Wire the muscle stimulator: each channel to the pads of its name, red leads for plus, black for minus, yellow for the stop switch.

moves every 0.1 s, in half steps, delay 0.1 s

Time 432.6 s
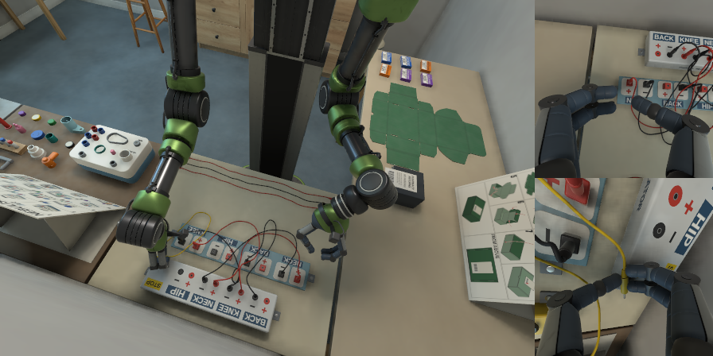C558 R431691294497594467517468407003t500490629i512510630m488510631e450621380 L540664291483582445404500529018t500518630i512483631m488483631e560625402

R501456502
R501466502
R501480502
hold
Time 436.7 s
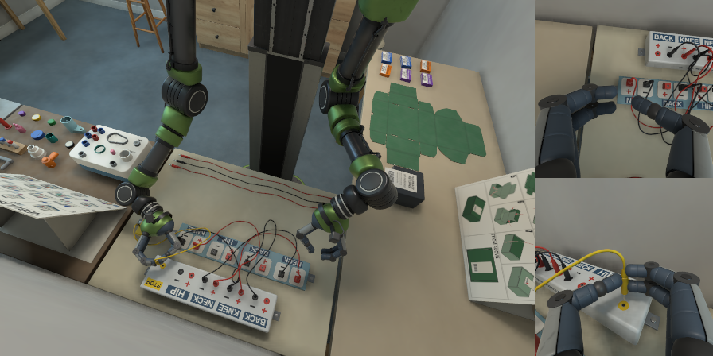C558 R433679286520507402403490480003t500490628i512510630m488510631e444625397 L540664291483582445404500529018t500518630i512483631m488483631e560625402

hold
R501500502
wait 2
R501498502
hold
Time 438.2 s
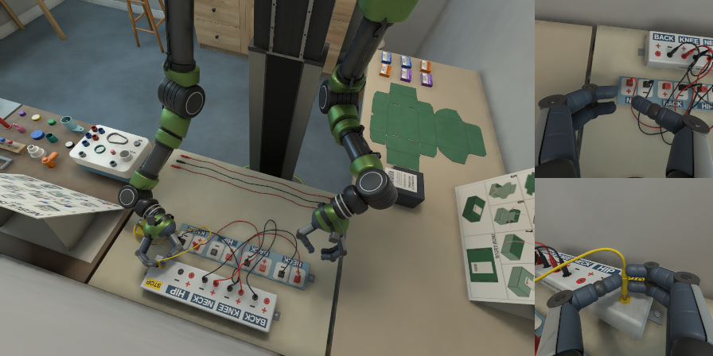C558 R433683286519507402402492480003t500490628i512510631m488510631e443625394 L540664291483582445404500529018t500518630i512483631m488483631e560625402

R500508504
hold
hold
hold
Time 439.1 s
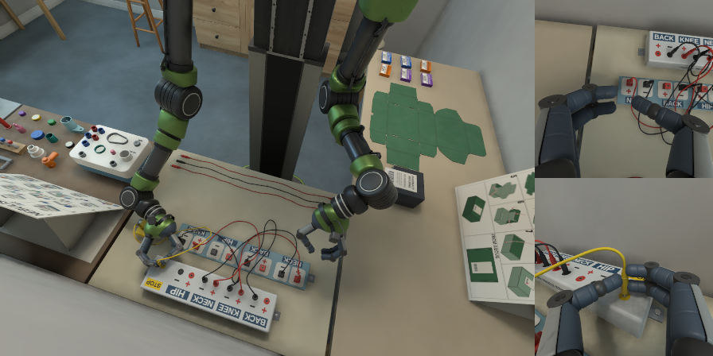C558 R433684287519504402402493480003t500490628i512510631m488510631e441624392 L540664291483582445404500529018t500518630i512483631m488483631e560625402

hold
hold
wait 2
Rt500506496i500495496m500495496
Rt500498500i500501499m500501499
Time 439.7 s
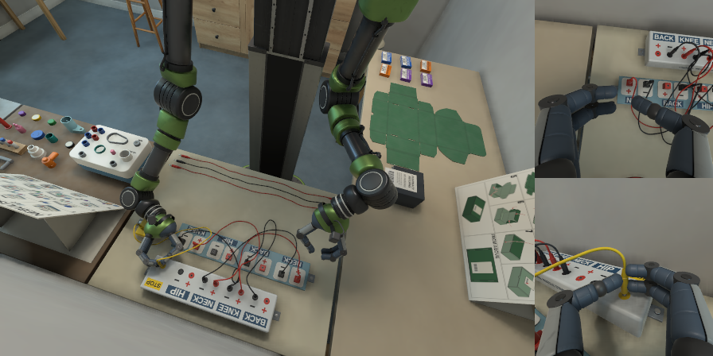C558 R433684287519503402402493481003t500490628i512510631m488510631e441624392 L540663291483582445404500529018t500518630i512483631m488483631e560625402

Rt500493501i500506500m500506500
Rt500492501i500506500m500506500
Rt500493501i500506500m500505500
R502498503498500501500t500495501i500503500
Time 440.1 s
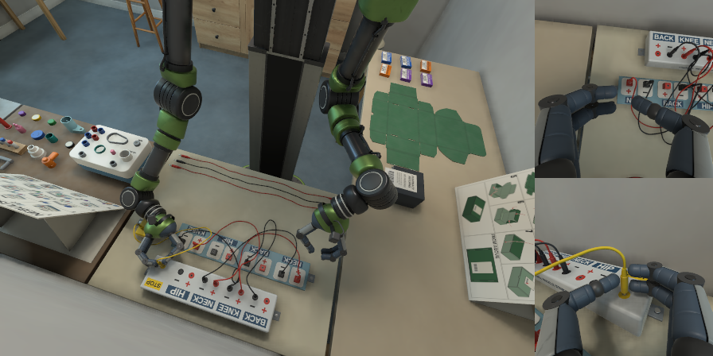C558 R432684287519504402402493481010t500486629i512513630m488513631e441624392 L540664291483582445404500529018t500518630i512483631m488483631e560625402

R502498503m500501500
R502498503500500500500i500499500
R501496502506500499500
R501492502512500497500
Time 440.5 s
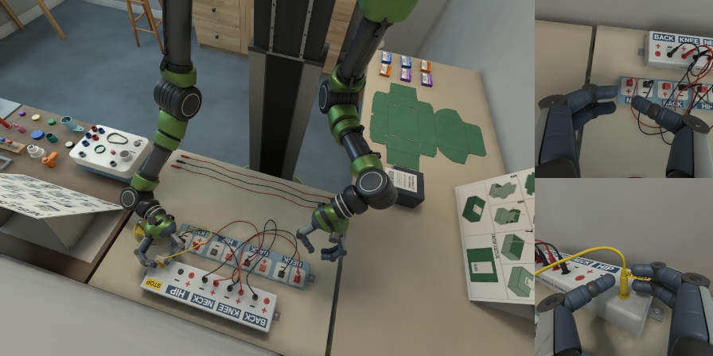C558 R432684287519504402402493481019t500481630i512517630m488517631e441624392 L540663291483582445404500529018t500518630i512483631m488483631e560625402

R500490500515500498500
R499488498518502498500t500501500
Rt500502500
R500494500
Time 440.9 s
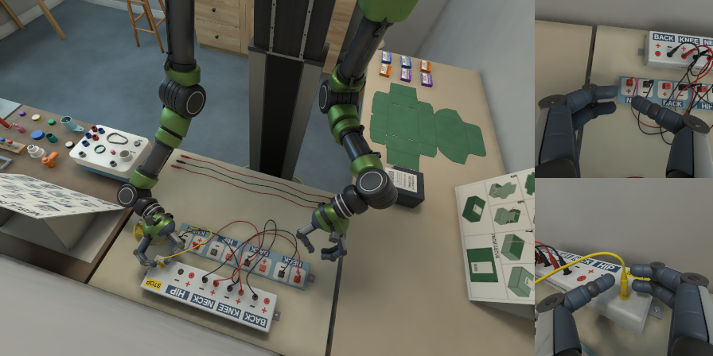C558 R432683287519511403402496480019t500480630i512516630m488517631e443625395 L540663291483582445404500529018t500518630i512483631m488483631e560625402

hold
hold
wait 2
Rt500505500i500496501m500496500
Rm500495500
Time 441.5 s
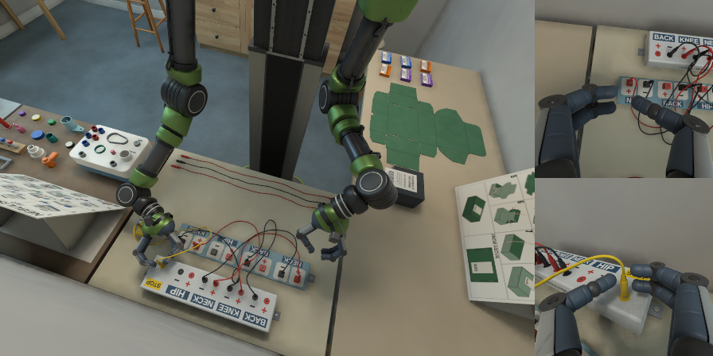C558 R432683286519514403402496481017t500482630i512516630m488517631e444625396 L540663291483582445404500529018t500518630i512483631m488483631e560625402

Rt500506500i500495500m500495500
Rt500506500i500494500m500495500
Rt500506500i500494500m500495500
Rt500500499i500495500m500499500
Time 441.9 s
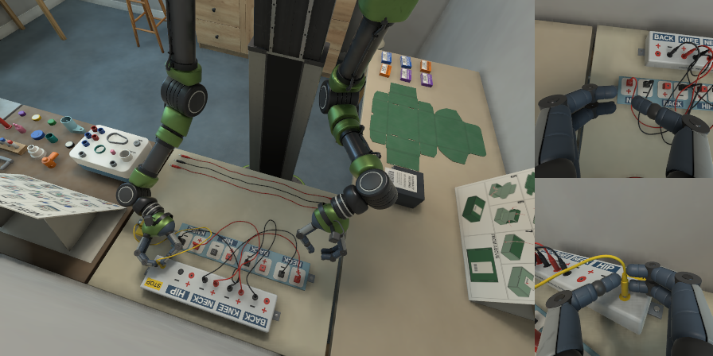C558 R432683287519514403402496481006t500488630i512511631m488512631e444625396 L540663291483582445404500529018t500518630i512483631m488483631e560625402

Rt500506497i500496498m500496498
Rt500515489i500489493m500489493
Rt500522483i500484489m500483490
Rt500523481i500483488m500482489
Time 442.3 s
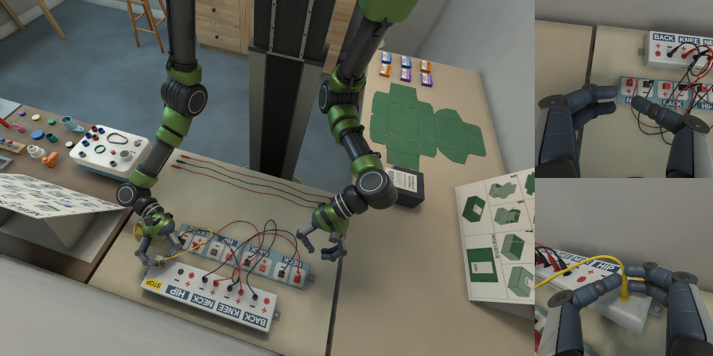C558 R432683286519514403402496481002t500490629i512508631m488510630e444625396 L540663291483582445404500529018t500518630i512483631m488483631e560625402

hold
R498502501t500520483
R499506503t500520484i500484490
R498512504
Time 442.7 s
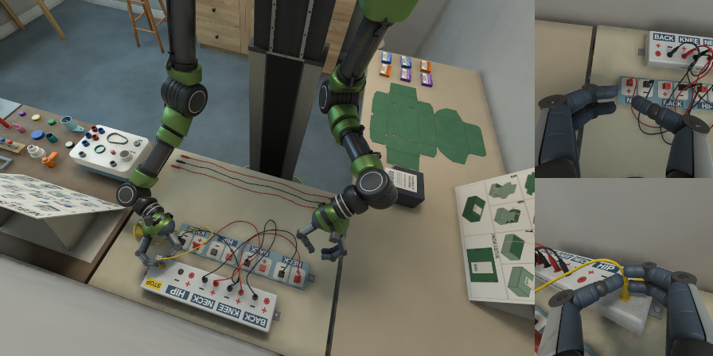C558 R432683286519514403402496481000t500492628i512507630m488510630e444625396 L540663291483582445404500529018t500518630i512483631m488483631e560625402

R497520507
R497526507
R498530508
R498532508
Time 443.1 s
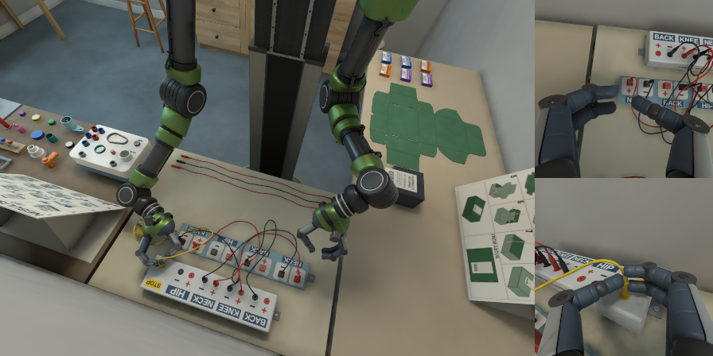C558 R432683287519513403402496481000t500492627i512508630m488510631e443625395 L541663292483582445404499529018t500518630i512483631m488483631e560625402

R497530507
R499522506
R499514503t500519485i500484489
R501512502t500513491i500489493m500488492
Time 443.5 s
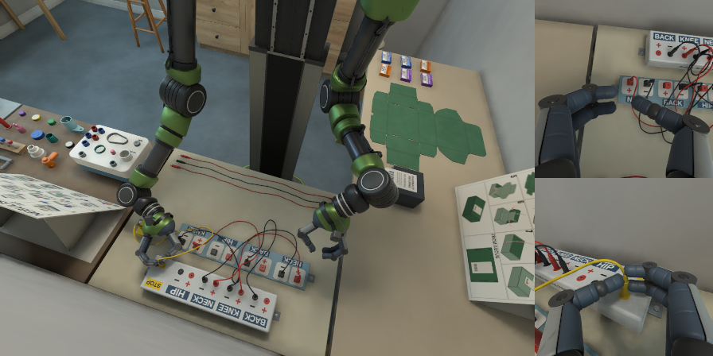C558 R432683287519513403402496481000t500492627i512508630m488510631e443625394 L541663292483582445404499529018t500518630i512483631m488483631e560625402

R500510500t500501498i500500498m500498497
Rt500491502i500508500m500505499
Rt500490502i500509500m500506499
Rt500491502i500508500m500507500
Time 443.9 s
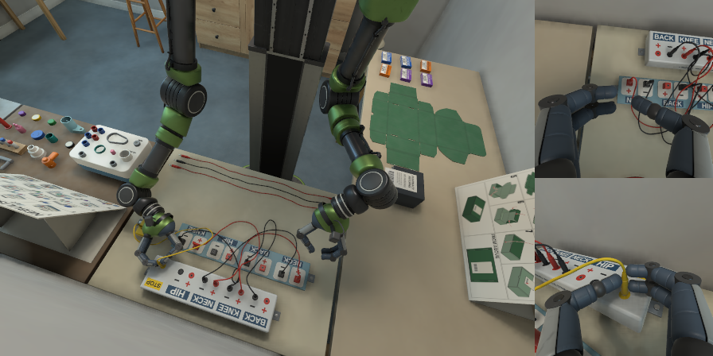C558 R432685287518515403402496481008t500488628i512512630m488512630e444625395 L540664291483582445404500529018t500518630i512483631m488483631e560625402

Rt500495502i500504501m500504501
Rt500499501i500501501m500501501
Rt500501500i500499500
Rm500499500
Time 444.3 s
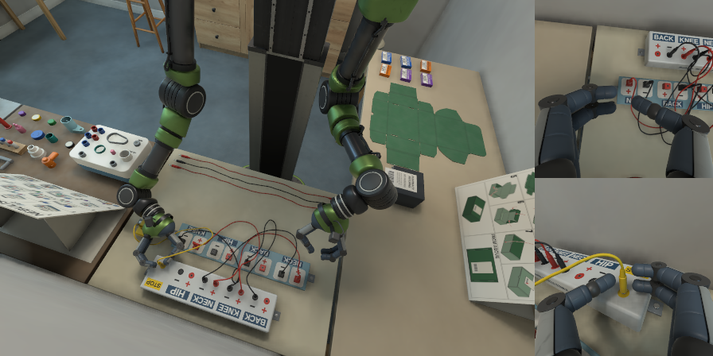C558 R432685287519514403402496481019t500481630i512518631m488517631e443625395 L540663291483582445404500529018t500518630i512483631m488483631e560625402

hold
hold
R502498499
hold
hold
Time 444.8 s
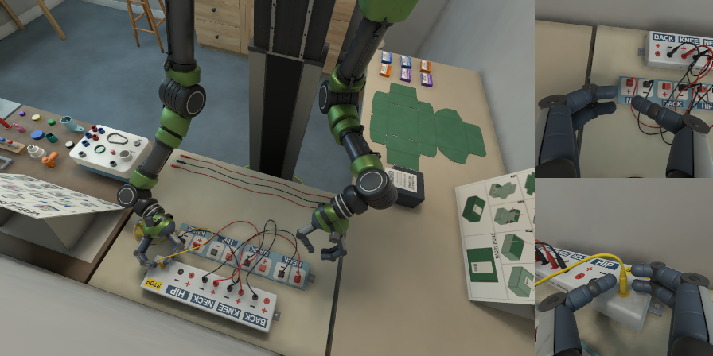C558 R432685287519514403402496481017t500482629i512517630m488517631e443625395 L540663291483582445404500529018t500518630i512483631m488483631e560625402

hold
R501492502
R499486503t500504500i500496500m500496500
Rt500505500i500495500m500495500
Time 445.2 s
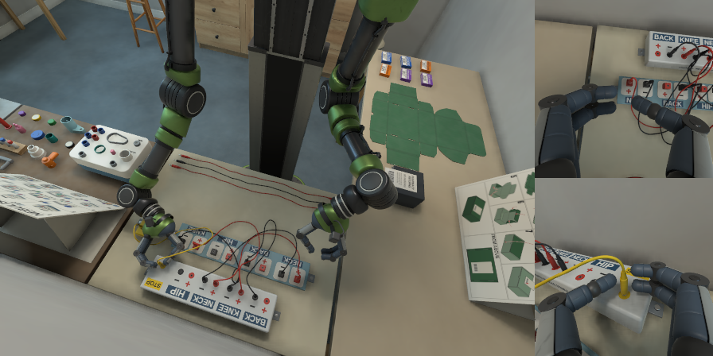C558 R432684286519514403402496481017t500482629i512517630m488517631e443625395 L540663291483582445404500529018t500518630i512483631m488483631e560625402

R500492504t500505500i500495500m500495500
Rt500505500i500495500m500495500
Rt500505500i500495500m500495500
Rt500505500i500495500m500495500
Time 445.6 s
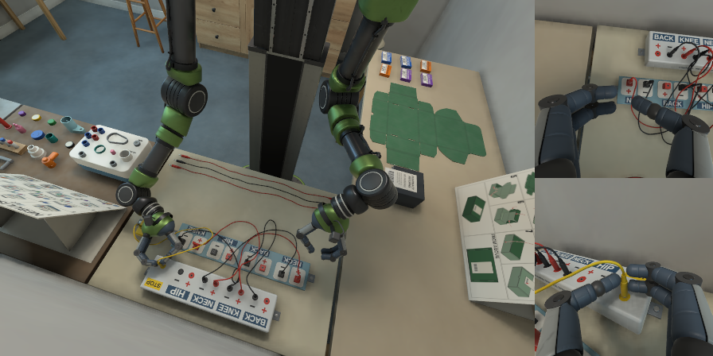C558 R432683287519514403402496481006t500488630i512511631m488511631e444625396 L540663291483582445404500529018t500518630i512483631m488483631e560625402

Rt500499500i500495500m500500499
Ri500495500
Ri500494499
Ri500494499
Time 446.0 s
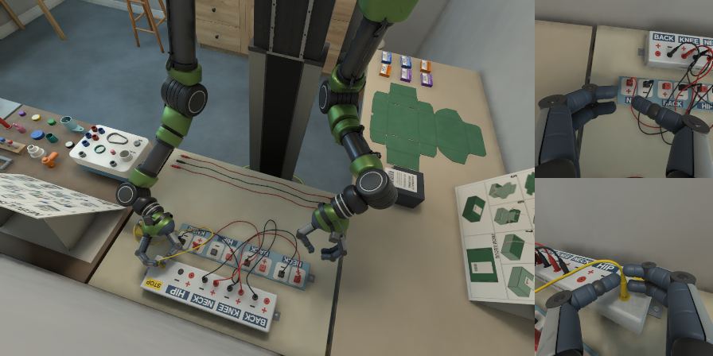C558 R432683287519514403402496481004t500487630i512507631m488511631e444625396 L540663291483582445404500529018t500518630i512483631m488483631e560625402

Rt500501499i500499499
Rt500510494i500494496m500494497
Rt500518487i500488491m500488493
Rt500522482i500483488m500484490
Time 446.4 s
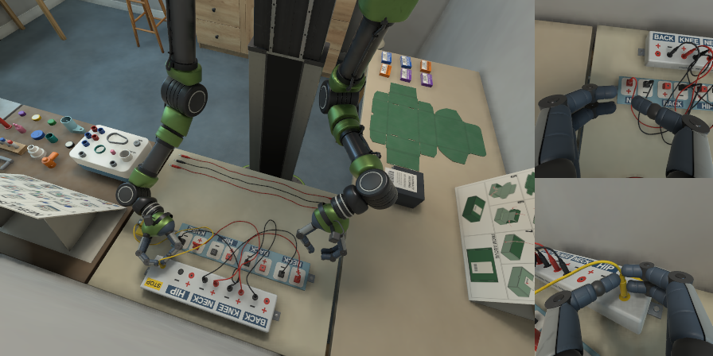C558 R432683287519514403402496481001t500489629i512505631m488509629e444625396 L540663291483582445404500529018t500518630i512483631m488483631e560625402

Ri500483488
R501502502t500515489i500486491m500487493
R503504501t500511494i500490493m500489494
R503508501t500512492i500488492m500487493
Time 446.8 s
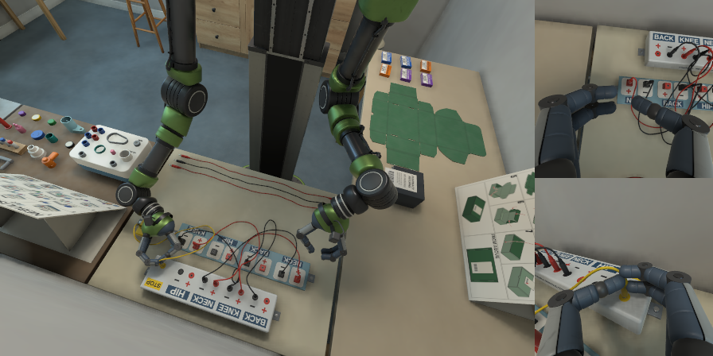C558 R432683287519514403402496481000t500493625i512503630m488509629e444625396 L540663291483582445404500529018t500518630i512483631m488483631e560625402

R504512502t500514491i500487491m500486492
R502516503t500513491m500487492
R502518503t500514491m500486492
Rt500514490
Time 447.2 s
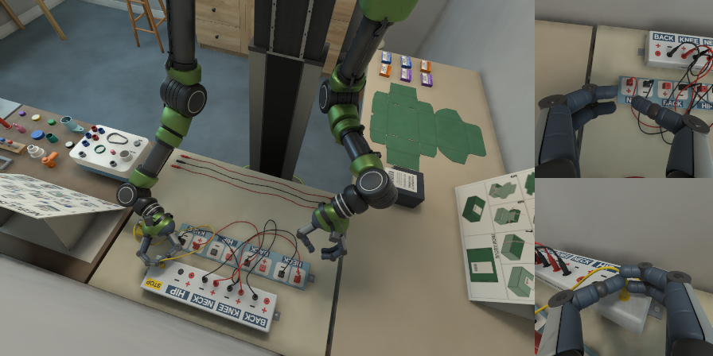C558 R432683286519513403402496481000t500493626i512503630m488509629e444625395 L540663291483582445404500529018t500518630i512483631m488483631e560625402

hold
R502508503t500515489i500486490m500485491
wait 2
R501504502t500514490i500488491m500486492
R500500500t500505497i500498496m500494496
Rt500494502i500509500m500504500
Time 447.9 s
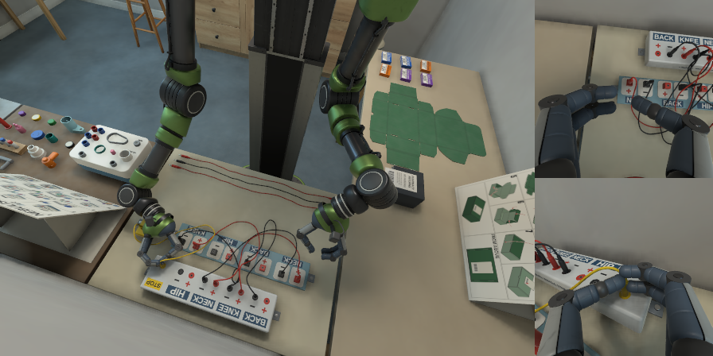C558 R432684287519514403402496481000t500493626i512503630m488509630e443625395 L540663291483582445404500529018t500518630i512483631m488483631e560625402

Rt500489504i500513501m500507501
Rt500488504i500513501m500507501
Rt500490504i500510501
Rt500497501i500503500
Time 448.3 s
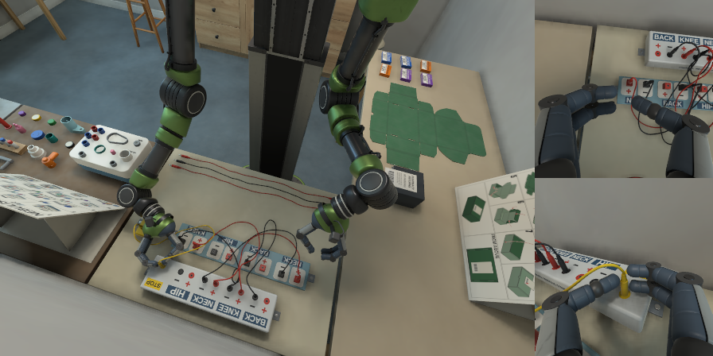C558 R432684286519514403402496481013t500484629i512514631m488515630e443625395 L540664291483582445404500529018t500518630i512483631m488483631e560625402

Rt500501500
hold
hold
Ri500499500m500499500
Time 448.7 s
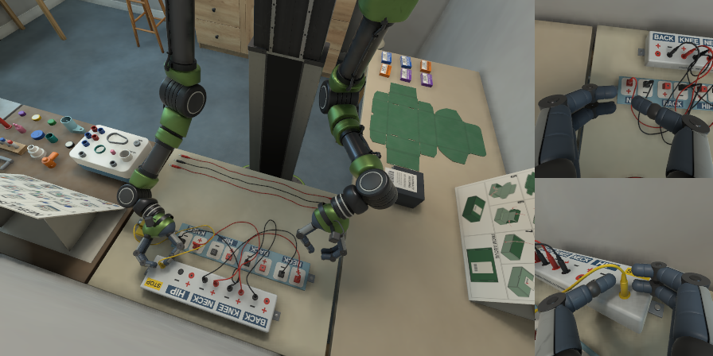C558 R432684286519514403402496481018t500482630i512517631m488517631e443625395 L540663291483582445404500529018t500518630i512483631m488483631e560625402

R501494502 L501496502
R501482502e499484498 L501482502e500484500
R501464502e499466498 L501464502e500466500
R501448502e500450500 L501446502e501452497
R499436503e503448505 L501438502e501448497
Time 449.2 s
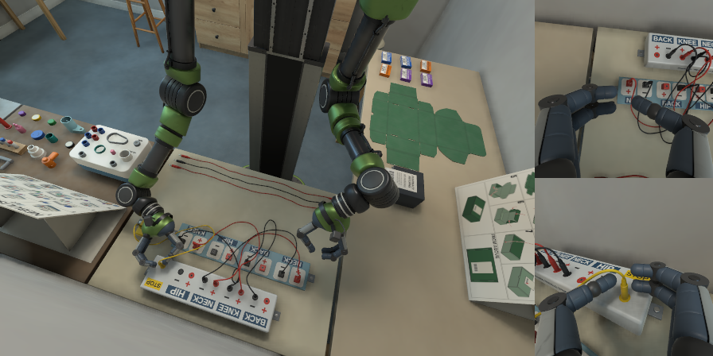C558 R432682286519514403402496481017t500482630i512517631m488516631e444623396 L540661291483582445404500529018t500518630i512483631m488483631e560623402

R502438503e503448505 L501438502e501448497
R501440502e501448502 L501442502e501448497
R501446502e499448498 L501448502e500448500
R501452502e497446495 L501454502e500448500
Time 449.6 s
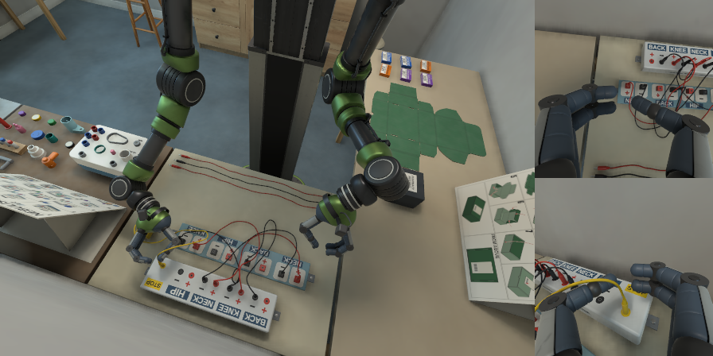C558 R432671286519514403402496481017t500482630i512517631m488516631e444614396 L540650291483582445404500529018t500518630i512483631m488483631e560614402

R501466502e493450488 L501468502e500454500
hold
hold
hold
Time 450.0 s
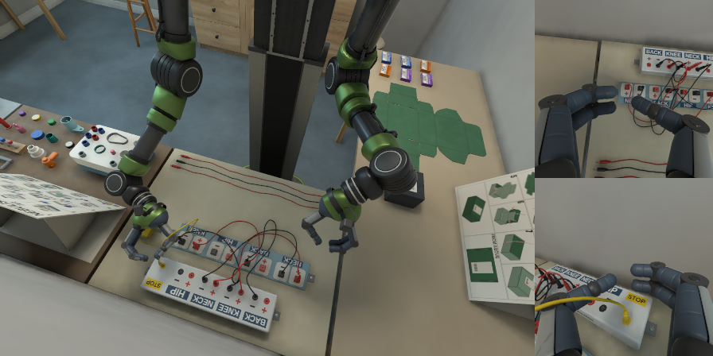C558 R432665286519514403402496481017t500482630i512517631m488516631e443606395 L540644291483582445404500529018t500518630i512483631m488483631e560606402

hold
hold
R499498510500498504500 L501502506501504497500
R497500521502494511500 L505506511501510494500
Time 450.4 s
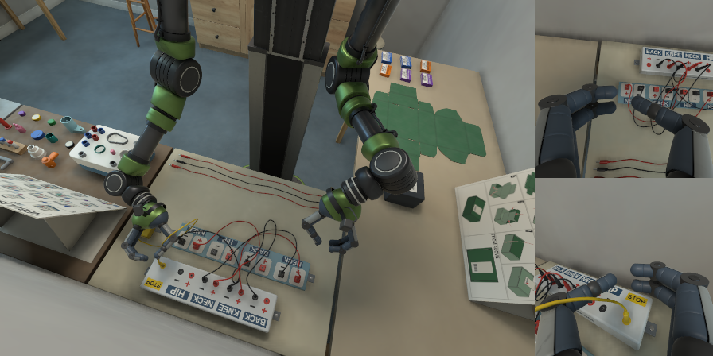C558 R432665286519514403402496481017t500482630i512517631m488516631e443606395 L540644291483582445404500529018t500518630i512483631m488483631e560606402

R493504535504490518500 L509516518502520492500
R492506547505486527500 L512522523501528487500
R490506556508484535500 L514528529502534485500
R491506560510482539500 L515532531503536482500
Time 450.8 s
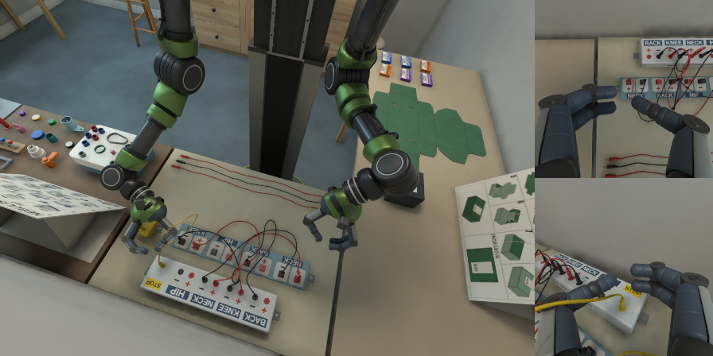C558 R432666291522518404404488476017t500482630i512517631m488516631e445606399 L541647293481583448408504538018t500518630i512483631m488483631e560606402

R490506563511482540500 L516534533503538482500
R490508563513482539500 L516534533503538482500
R491508560514484538500 L516534533505538482500
R491508557516484537500t500500499 L516532533504538481500
